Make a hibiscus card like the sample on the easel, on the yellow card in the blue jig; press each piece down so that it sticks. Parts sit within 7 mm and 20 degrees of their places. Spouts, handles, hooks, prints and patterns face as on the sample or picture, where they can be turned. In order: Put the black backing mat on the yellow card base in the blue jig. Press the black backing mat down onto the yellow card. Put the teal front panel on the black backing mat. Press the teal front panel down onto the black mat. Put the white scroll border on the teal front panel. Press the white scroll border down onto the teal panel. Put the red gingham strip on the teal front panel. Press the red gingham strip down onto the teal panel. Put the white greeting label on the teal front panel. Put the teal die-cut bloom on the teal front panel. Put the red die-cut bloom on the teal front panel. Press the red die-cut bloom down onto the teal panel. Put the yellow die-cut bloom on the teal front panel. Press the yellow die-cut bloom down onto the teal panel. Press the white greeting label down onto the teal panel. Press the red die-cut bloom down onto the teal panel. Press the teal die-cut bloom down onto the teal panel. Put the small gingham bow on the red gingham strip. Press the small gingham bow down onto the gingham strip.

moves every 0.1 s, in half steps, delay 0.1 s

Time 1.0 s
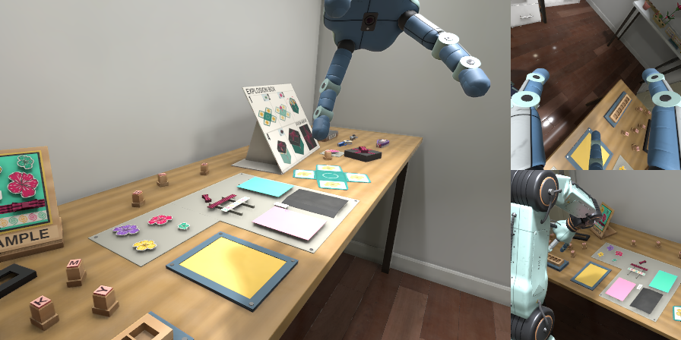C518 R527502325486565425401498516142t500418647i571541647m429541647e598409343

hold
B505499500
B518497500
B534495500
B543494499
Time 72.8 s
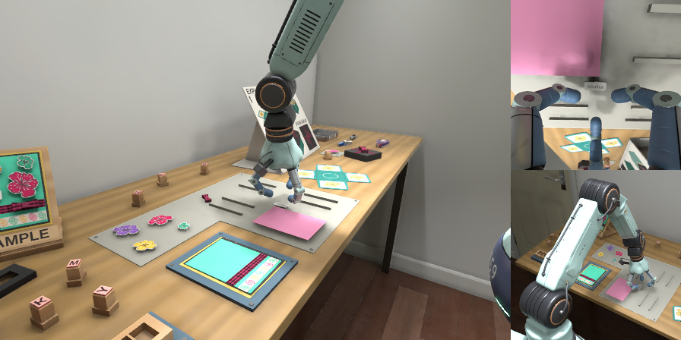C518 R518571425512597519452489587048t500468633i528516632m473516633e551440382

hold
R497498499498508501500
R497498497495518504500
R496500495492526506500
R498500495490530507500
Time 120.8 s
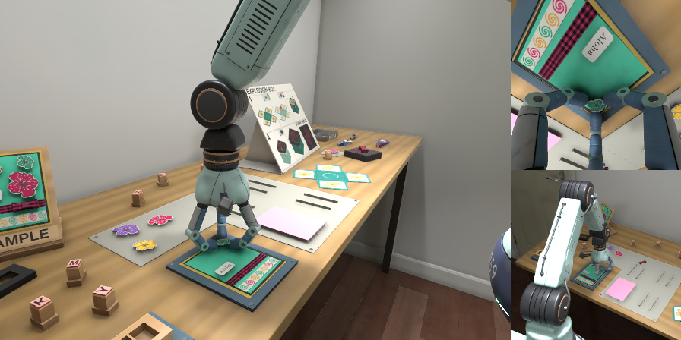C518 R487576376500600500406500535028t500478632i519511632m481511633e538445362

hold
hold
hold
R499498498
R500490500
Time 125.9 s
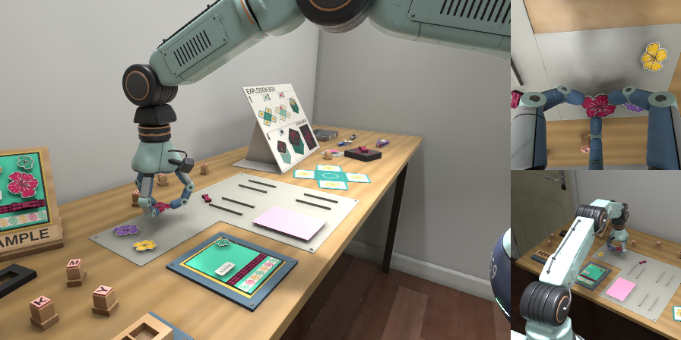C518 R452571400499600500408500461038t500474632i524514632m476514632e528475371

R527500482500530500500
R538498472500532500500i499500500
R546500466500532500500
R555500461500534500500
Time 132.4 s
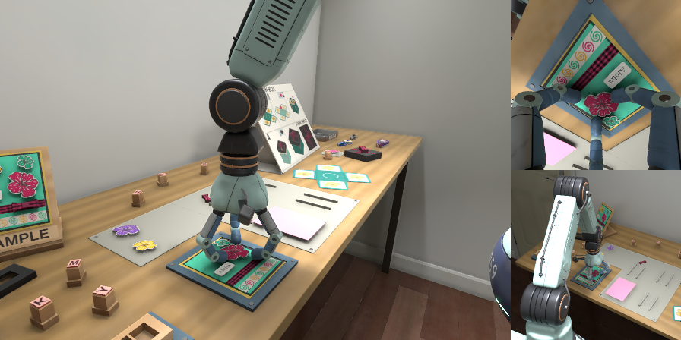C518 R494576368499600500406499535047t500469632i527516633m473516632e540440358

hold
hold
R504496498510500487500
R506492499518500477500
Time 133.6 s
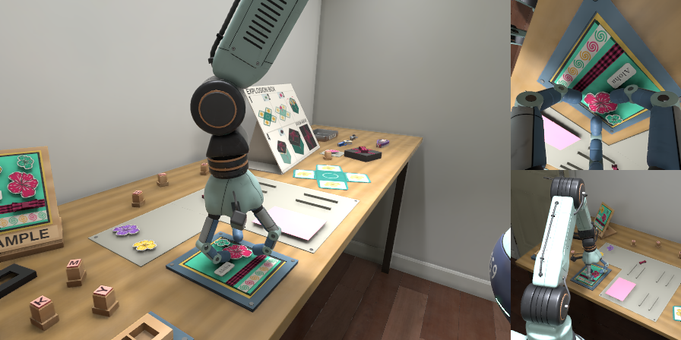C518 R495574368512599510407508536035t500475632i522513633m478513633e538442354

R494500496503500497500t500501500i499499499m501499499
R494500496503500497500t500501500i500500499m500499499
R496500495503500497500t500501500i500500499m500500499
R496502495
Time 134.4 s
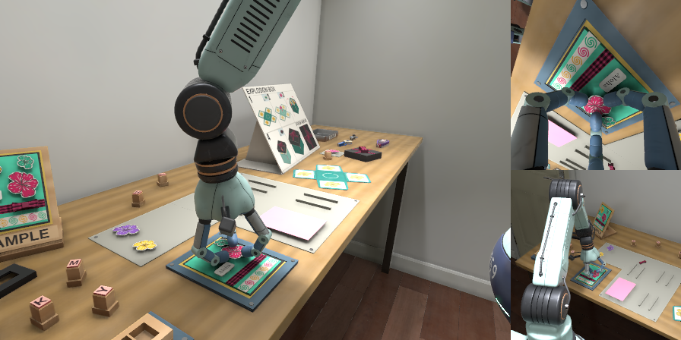C518 R492575366515598512407510536025t500479632i518510632m482510632e536444352

R499502498t500501500
Ri499499500m501500500
hold
Rt500501500
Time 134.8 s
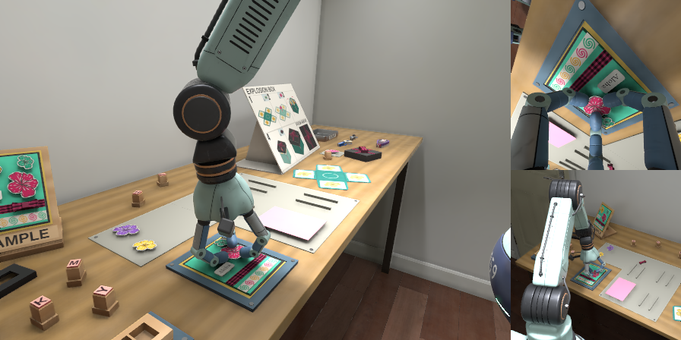C518 R492575366515598512407509536023t500480632i517510632m483510632e536444352

Rm501499500
Ri499500500
Rt500501500
hold
R503500501497500503500
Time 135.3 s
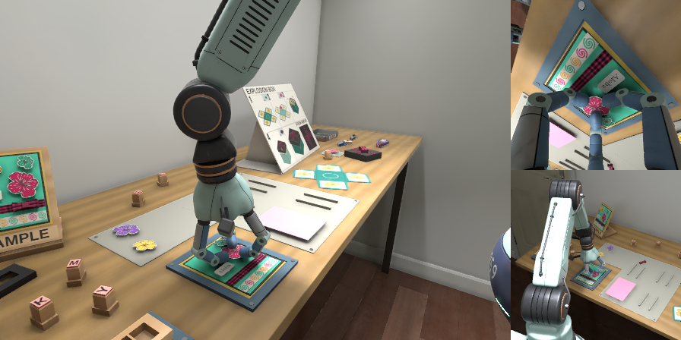C518 R492575366515598512407509536021t500481632i516509632m484509632e536444352

R504500500493500510500t500501500i499499500m501500500
R503500501490500513500
R501502502489500514500
R501504502t500501500m501499500
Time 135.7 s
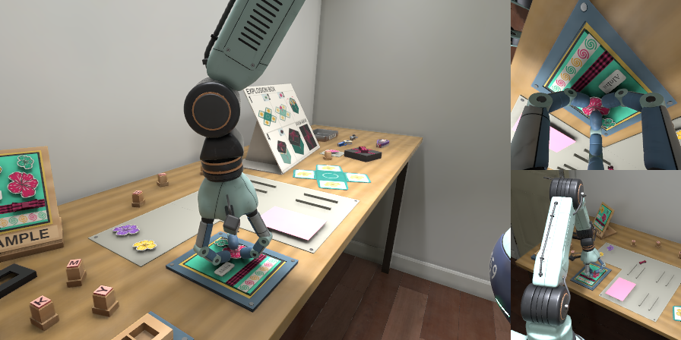C518 R493575366508599507407505535019t500482632i515509632m485509631e538442355

R500504500497500503500
hold
Ri499500500
Rt500501500
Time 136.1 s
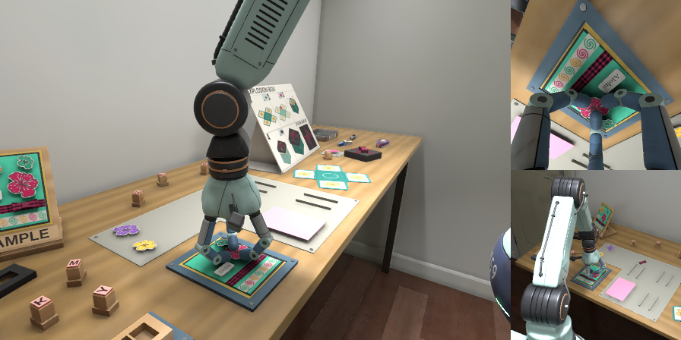C518 R493576366505600505406503535018t500483632i515508632m485508631e538442355

hold
Ri499499500m501500500
R500502500
R500504500
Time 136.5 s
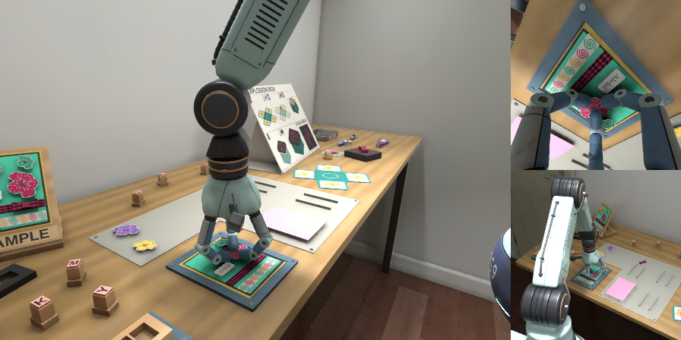C518 R493576366505600505406503535017t500484632i514509632m486508631e538442355

hold
hold
hold
R500502500t500497501i502501500m498501501
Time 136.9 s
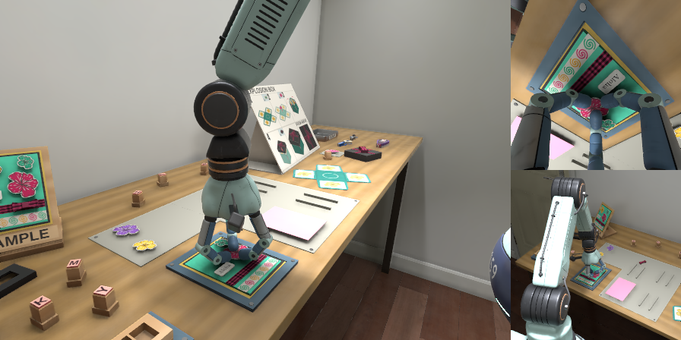C518 R493576366505600505406503535016t500484632i514508632m486508631e538442355

Rt500494501i505503500m495503501
Rt500492501i507504500m493504501
Rt500493501i507503501m493504502
Rt500494501i503502501m494503502
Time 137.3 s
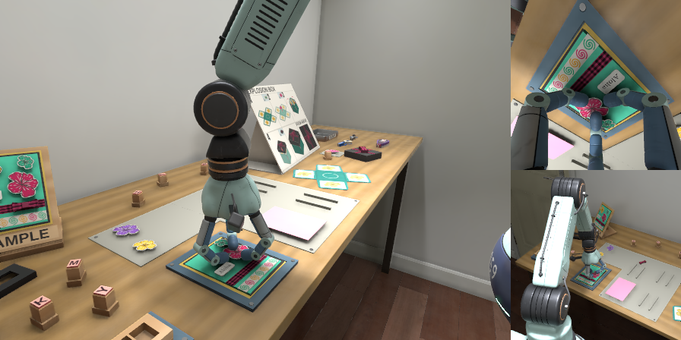C518 R492576366505600505406503535028t500478632i520511632m482511631e538442355

Rt500496501m495503502
Rm495503502
hold
hold
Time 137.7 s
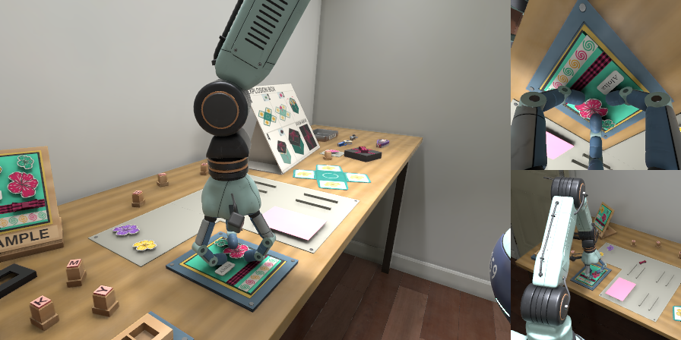C518 R492576366505600505406503535033t500474633i521512633m479512631e538442355

Rt500501500m496502503
Rt500502500
hold
hold
Rm497501503
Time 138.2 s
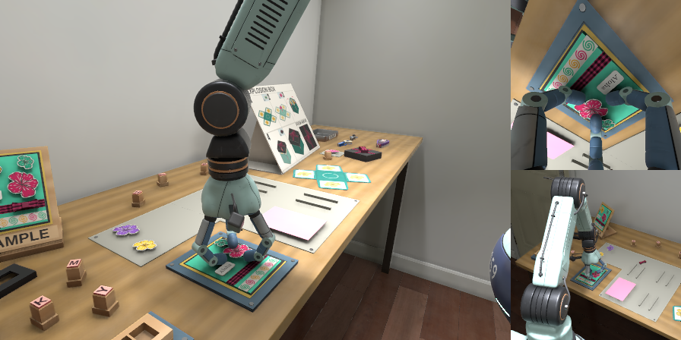C518 R492576366505600505406503535033t500476633i521512633m478513632e538442355

hold
R501496502m498501503
R501490502
R500484500
R500480500m501499499
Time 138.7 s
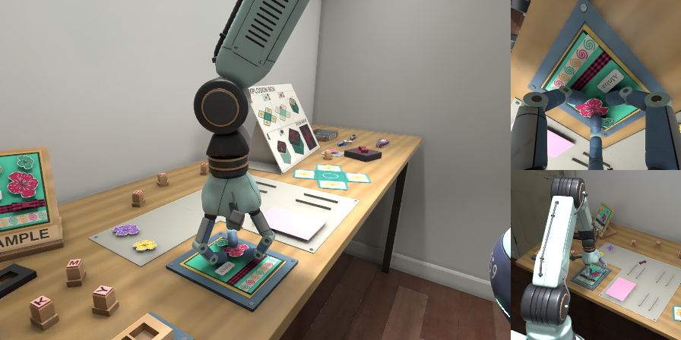C518 R493574366505600505406503535034t500476633i521512633m477513635e539440355

Rm502499498
R500496500
Rm502499499
hold
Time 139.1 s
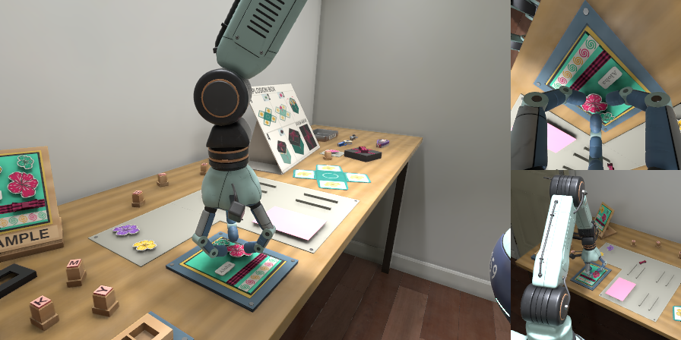C518 R493572366505600505406503535033t500476633i521512633m478513633e540439355

hold
hold
hold
R482500504t500495500i505502500m496503500
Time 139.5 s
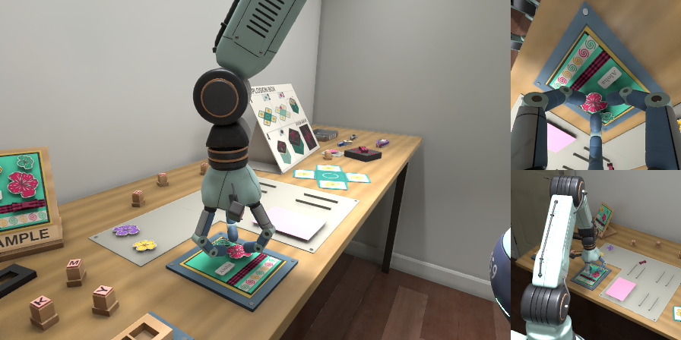C518 R492572366505600505406503535032t500476633i521512633m479512633e540439355

R460500509498500501500
R434502514497500503500m496502500
R414502518497500503500
R403502518497500503500
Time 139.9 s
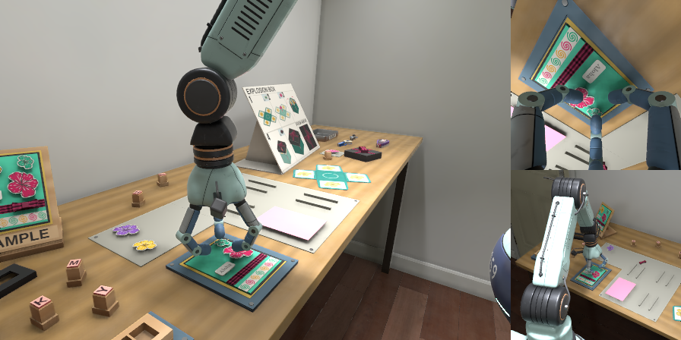C518 R479572369504600503407503535042t500471633i525514633m475514633e536446356

R400502520496500506500
R404502520
R412502519498500505500
R432502515498498505500
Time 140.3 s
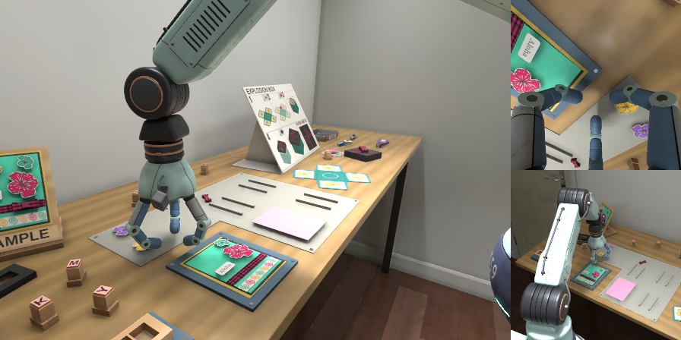C518 R459572373501600501406501535042t500471633i525514633m475514633e528461358

R454500509
R477500503499500503500
R494500501
hold
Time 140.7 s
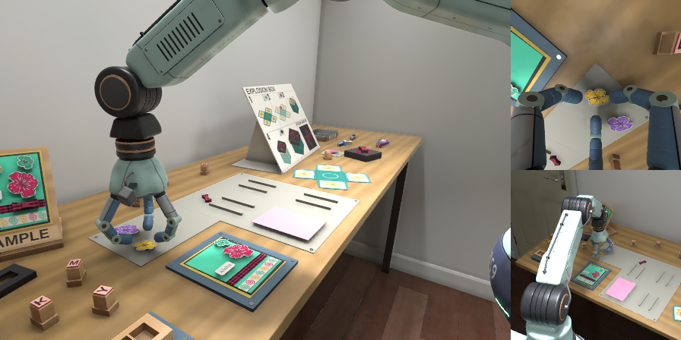C518 R453572374500600500406500535042t500471633i525514633m475514633e527466359

hold
R501512502500502500500
R503526501500504500500
R503530501
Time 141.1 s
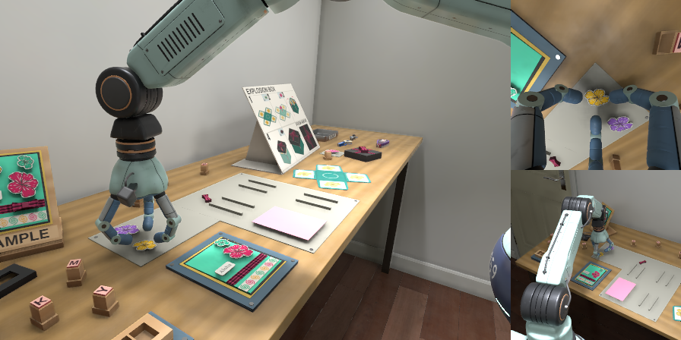C518 R453574374500600500407500536042t500471633i525514633m475514633e526468359

R500522500
R500514500
hold
hold
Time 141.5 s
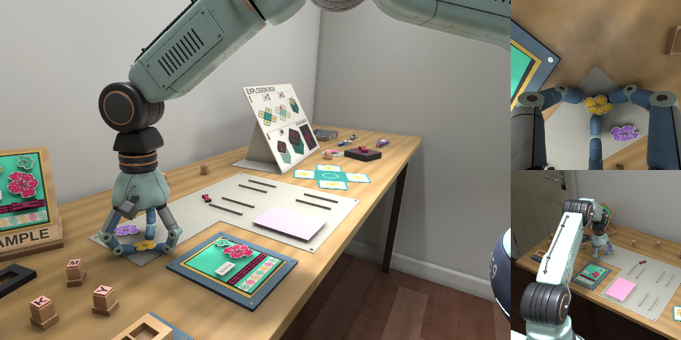C518 R453578374499600500407499536042t500471633i525514633m475514632e526469359

R500502500t500506500i495498500m504498500
R500500500
Rm504498500
Rt500500499i499499499m501500499
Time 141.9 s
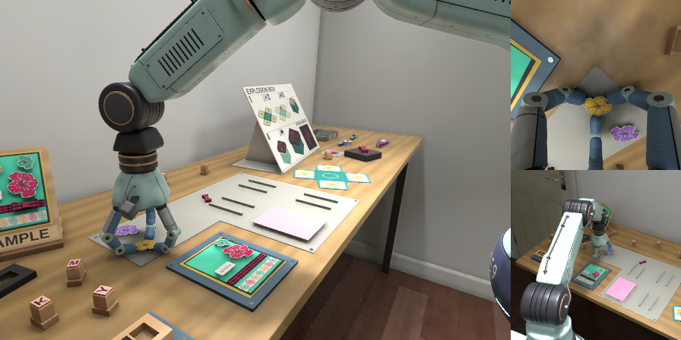C518 R453578374499600500407500536033t500476633i522513633m478512632e526469359

Ri499499499m501500499
Rt500500499m501499499
hold
hold
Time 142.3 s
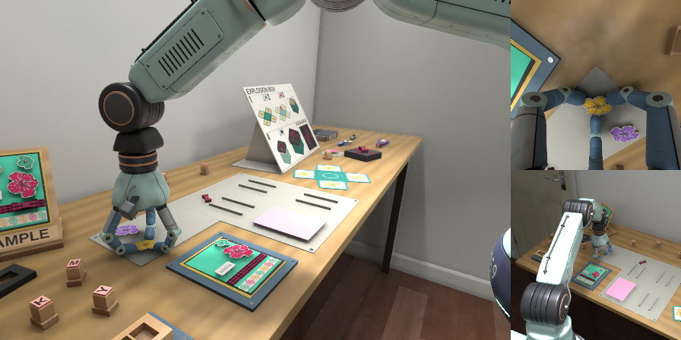C518 R453578374500600500407500536034t500475632i522512632m478512632e526469359

hold
hold
Rm502500500
hold
Ri498499500
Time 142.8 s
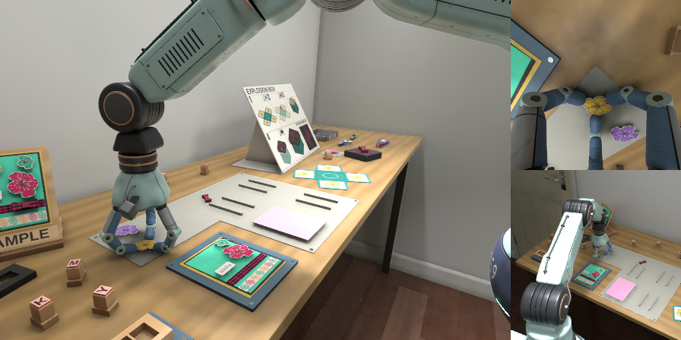C518 R453578374499600500407500536033t500475632i522512632m479512632e526469359

hold
hold
hold
R500498500m501499499
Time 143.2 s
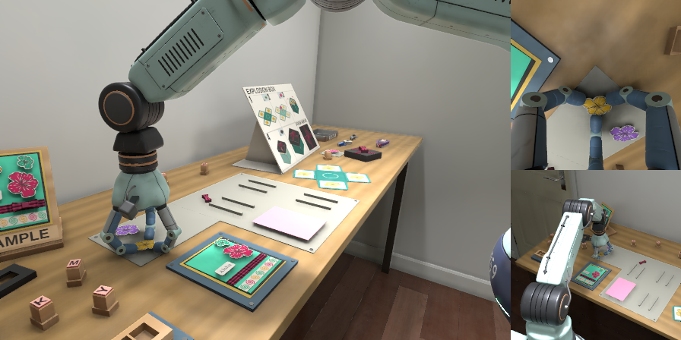C518 R453578374499600500407500536033t500475632i521512632m479512632e526469359

hold
hold
Rt500501500m501499500
hold
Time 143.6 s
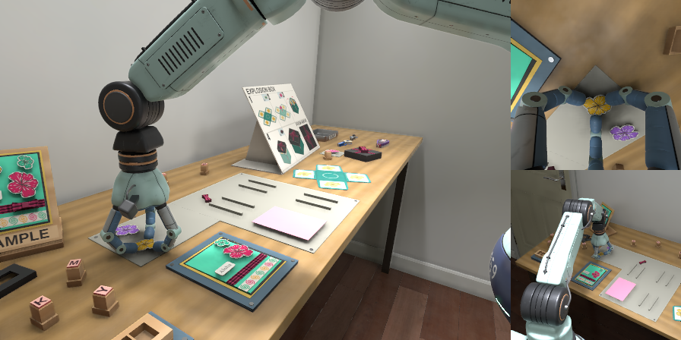C518 R453577374499600500407500536032t500476632i520512632m479512632e526469359

hold
R500492500t500501500
R500482500
R500472500m501498499
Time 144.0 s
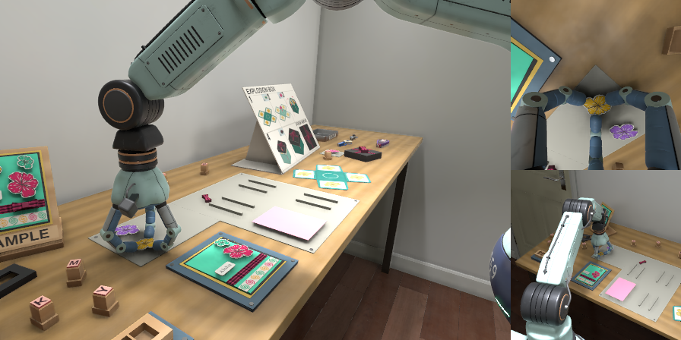C518 R453575374499600500407500536032t500476632i520512632m479512632e526468359

R500468500t500501500
R500476500
hold
hold
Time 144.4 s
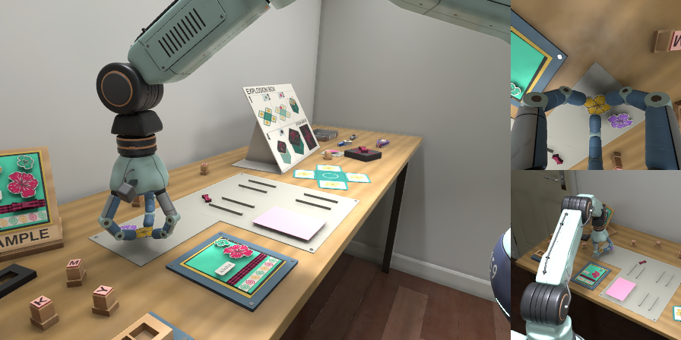C518 R453571374499600500407500536031t500476632i520512632m479511632e527465359

Rm502500500
R504500498
R519500494
R540500487501500497500t500502499
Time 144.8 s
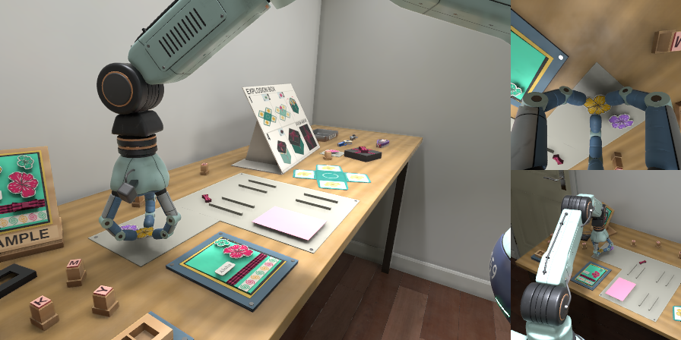C518 R455571374500600500407500536031t500476632i521512632m480512632e528463359

R566500476499500494500
R587500468498500495500m501499499
R594500465498500495500i498499499
R590502467497500493500t500501500
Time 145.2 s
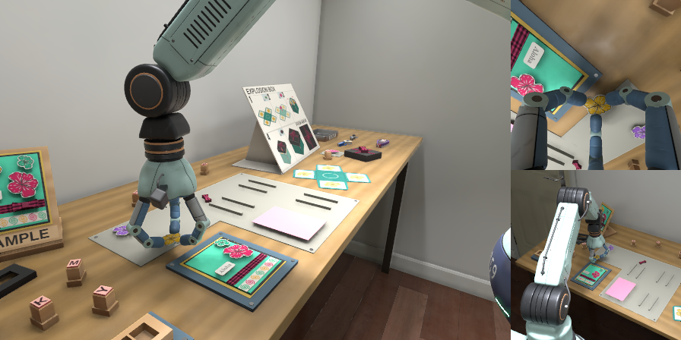C518 R472571367503600499407503537031t500477632i521512633m480512632e533450357

R566508476
R539512485500500496500
R517510495
R504504498499500498500
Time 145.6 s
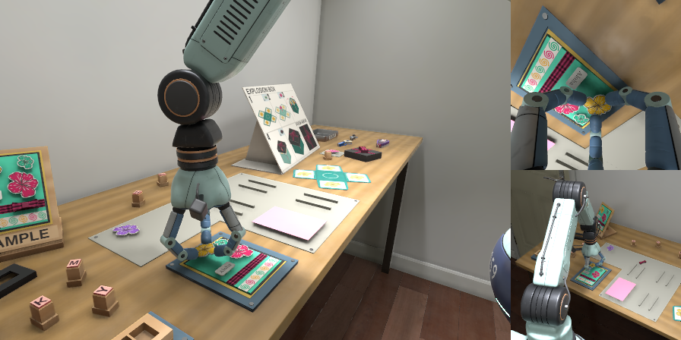C518 R482573364506600499407506536031t500477632i520512632m479511632e535446355

R500500500
hold
R500502500
R500510500
R500518500497500499500
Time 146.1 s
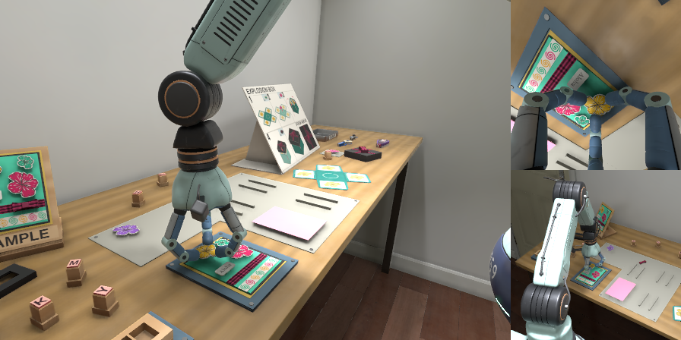C518 R482574364506600498407506536031t500477632i520512632m479511632e535447355

R500514500
hold
hold
Rm501500500
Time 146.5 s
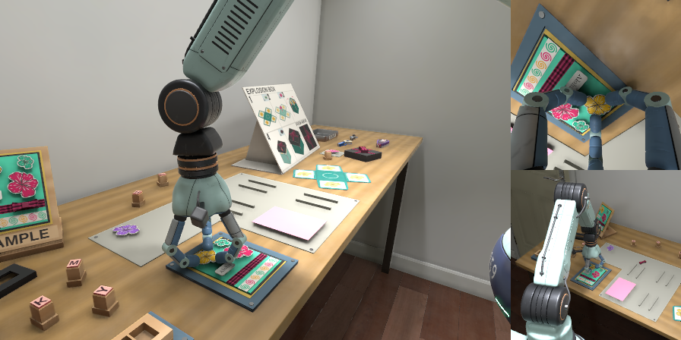C518 R482576364506600497407507536031t500477632i520512632m479511632e534448356

Ri499500500
Rt500499500i501501500m499501500
Rt500496500i503502500m497502500
Rt500494500i505503500m495503500
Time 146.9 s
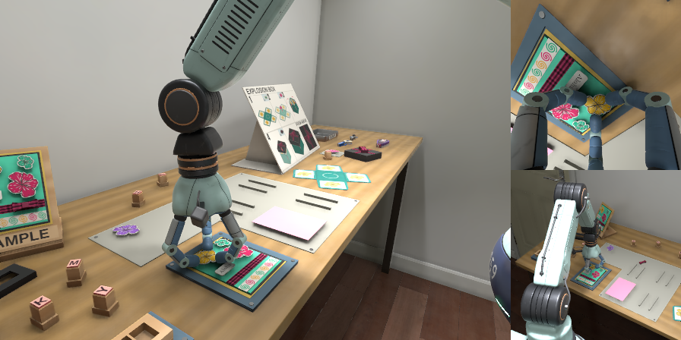C518 R482576364506600497407507536033t500476633i521512632m479512632e534448356

Rm496502500
hold
Ri502501500
hold
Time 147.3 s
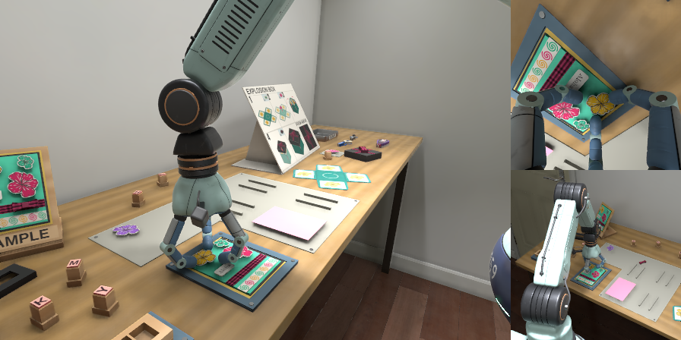C518 R482576364506600497407507536042t500471632i525515633m475514632e534448356

hold
hold
Ri501500500
hold
hold
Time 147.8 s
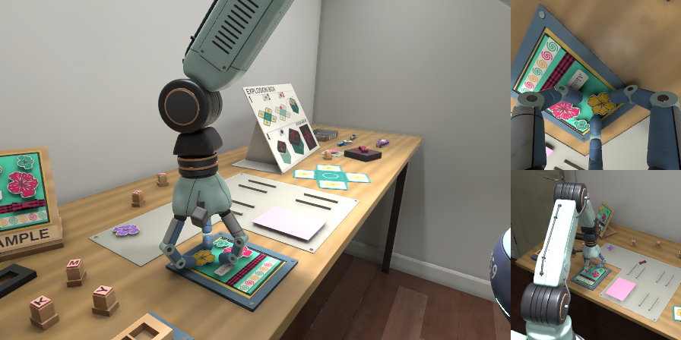C518 R482576364506600497407507536043t500471632i526515632m475514632e534448356

R500494500
R500488500
R500484500i499500500
R500486500
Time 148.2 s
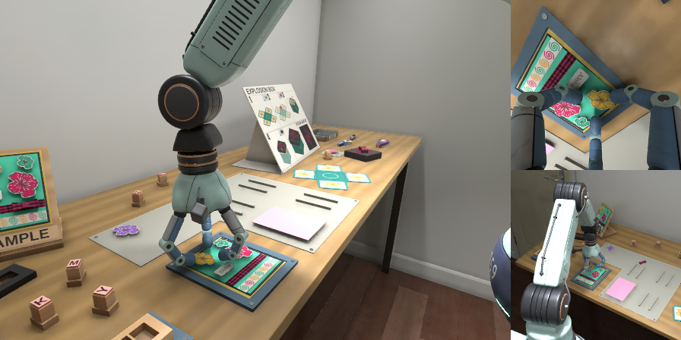C518 R482573364506600497407507536043t500471632i526515632m475514632e535446356

hold
hold
Rm500501500
hold
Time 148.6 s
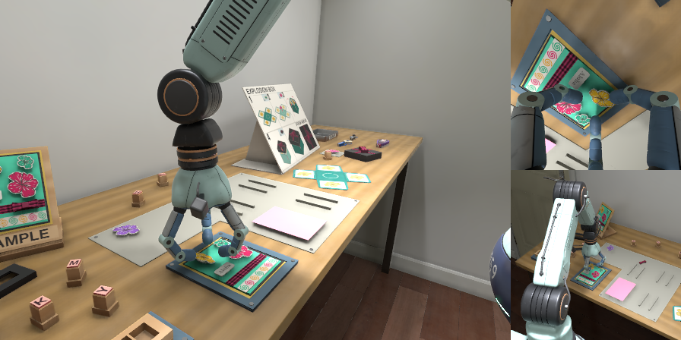C518 R482573364506600497407507536042t500471632i526515632m475514632e536446356

R500500500502500499500t500506500i495497500m505498500
R499502498507498497500t500512500i490494500m510494500
R498506495510498493500t500512500i490494500
R495508493514500492500t500504500i495497500m504497500
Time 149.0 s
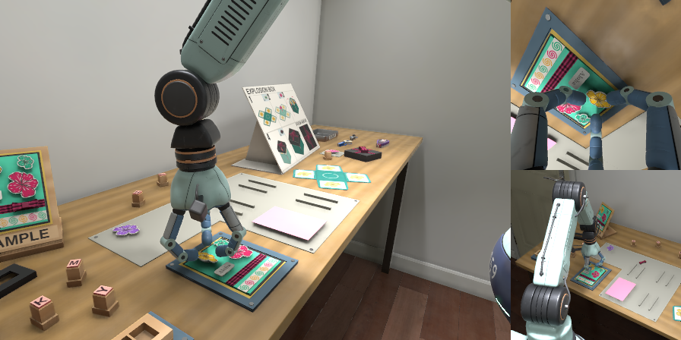C518 R482573363509600501407508536025t500481633i518510633m482511632e535447354

R496508495516500491500t500498499i499499499m501499499
R498506495514500492500t500500501i497498500m504498500
R496504495512500493500t500502500
R496502495509500496500t500504501
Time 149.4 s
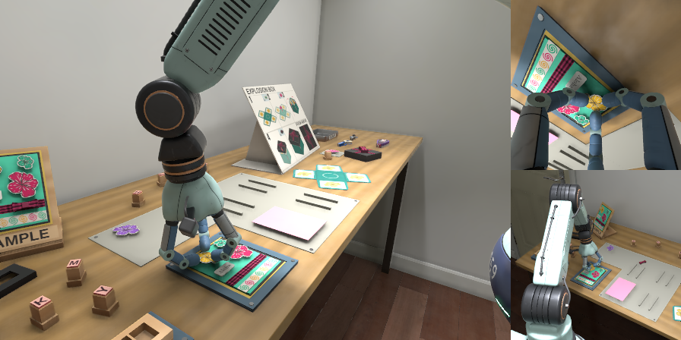C518 R481574362515598511408510537019t500481633i515508633m486508632e532451350

R496500495t500501499i499499499m501499499
R496500495t500501499i498499499m501499499
R497502497
R497502497t500501500m501499500
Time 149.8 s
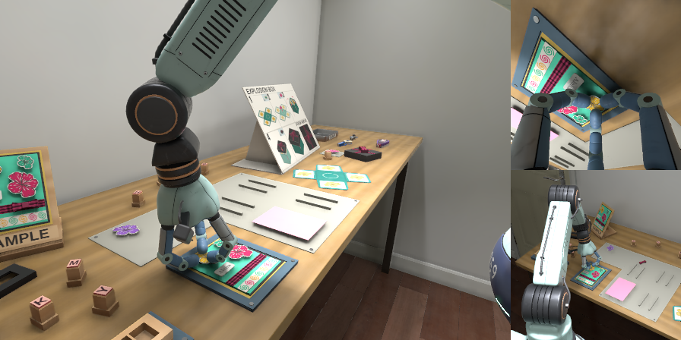C518 R480575362516598513408510537015t500483632i513507632m487507632e531451349

Rt500501500
hold
Rt500500501i501501501m499501501
Rt500501501
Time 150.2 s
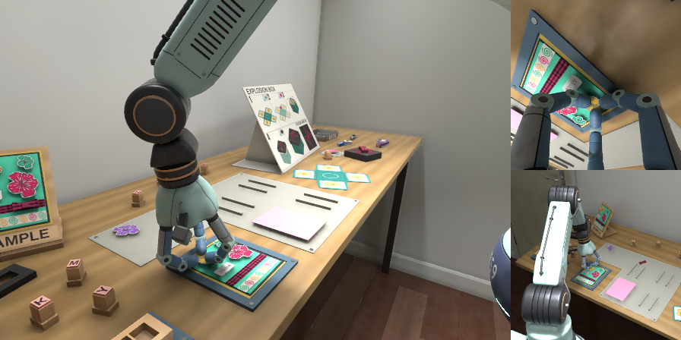C518 R480575361516598513408510537014t500484632i512507632m488507632e531452349

hold
Rt500501500
hold
R498500501498488501500
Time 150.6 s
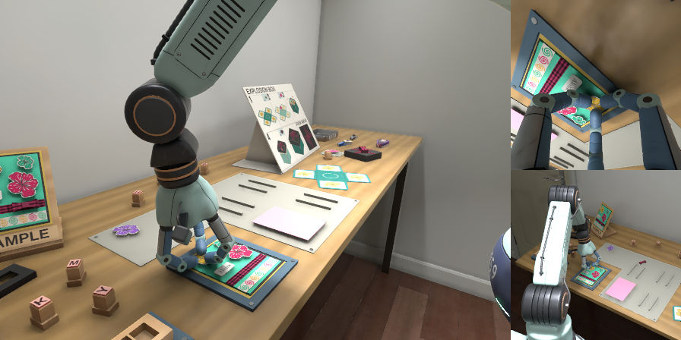C518 R480575361516598513408510537014t500485633i513508632m487507632e531452349

R496500502496476502500
R496502502491480508500
R500504500483492516500
R501504502487498515500
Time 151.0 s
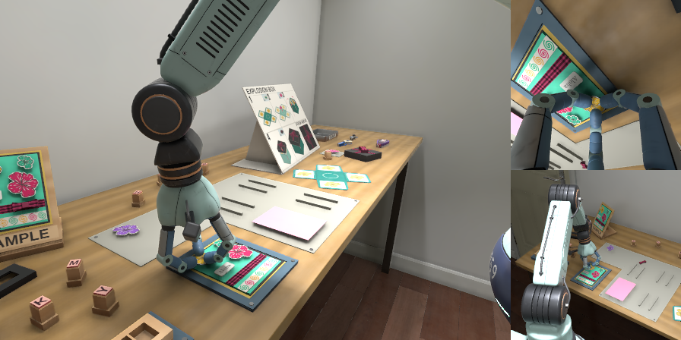C518 R479575361508599508403506525014t500485633i513508632m487508632e533449351

R501504502
R500504500
hold
hold
